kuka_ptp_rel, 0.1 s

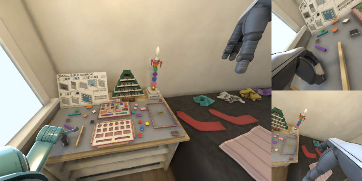R joints 134 17 -75 86 -92 105 -111, 470 -46 1298, 0 0 -100, 100 0 0, 96, tips 15 -12 123, 21 106 124, 4 106 125. L joints -21 14 45 124 3 -83 47, 224 572 796, 1 2 -100, -23 -97 -2, 44, tips 15 -16 124, 21 -75 125, 4 -76 125. Torso joints 286. Base. Head 29 33. Camera 154 44 1362, 73 41 -54, 49 -87 0

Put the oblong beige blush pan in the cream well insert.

L: PTP_REL {A1 0.06, A2 0.47, A3 0.55, A4 0.98, A5 0.58, A6 -1.37, A7 -0.22}
L: GRIP(28.4)
L: SET_thumb({thumb_x 0.0, thumb_y 4.6, thumb_z 0.1})
L: SET_index({index_x 0.0, index_y -5.2, index_z 0.0})
L: SET_middle({middle_x 0.0, middle_y 1.1, middle_z 0.1})
